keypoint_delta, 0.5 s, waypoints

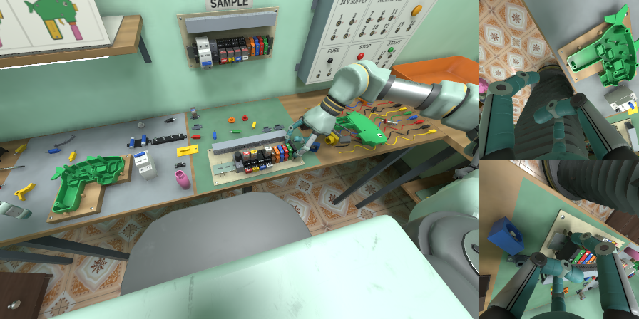R 193 442 363, -40 90 -17, -89 -42 -19, 45, tips 0 27 106, 29 14 150, -30 14 150. L -464 327 114, 0 100 0, -26 0 97, 60, tips 0 -28 106, 38 -22 147, -37 -22 146. Base. Head -15 55. Camera 474, 0 82 58, 100 0 0

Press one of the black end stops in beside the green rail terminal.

R501507495485493503513506508t500500499i485497496m516497496 L500500500499500504501500496t500500500i500500500m500500500 B500500500 E500500
